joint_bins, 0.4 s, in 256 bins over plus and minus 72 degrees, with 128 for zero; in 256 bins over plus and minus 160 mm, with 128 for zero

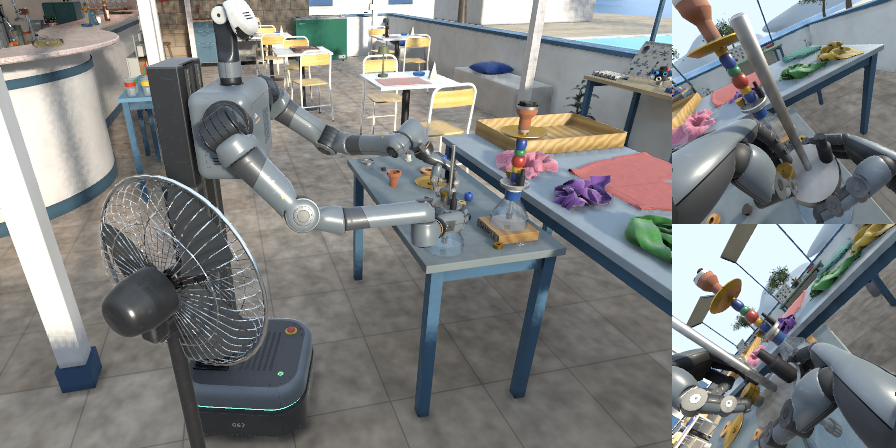R joints 36 9 -12 58 95 -42 12, 698 28 847, -7 99 -9, 99 6 -12, 80, tips 16 -4 124, 28 100 124, 6 85 124, -16 87 121. L joints 43 24 -40 87 20 -75 69, 691 62 889, 6 -25 -97, -97 -25 1, 19, tips 17 -28 124, 25 -63 124, 6 -65 124, -13 -40 64. Torso joints 620. Base. Camera 457 -1365 1492, -7 89 -45, 100 8 -1

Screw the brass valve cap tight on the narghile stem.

128 128 128 129 128 128 128 172 128 128 128 128 128 128 128 128 128 128 128 128 132 136 132 123 169 144 72 13 127 141 132 128 123 130 128 123 130 128 128 128 128 128 128 128
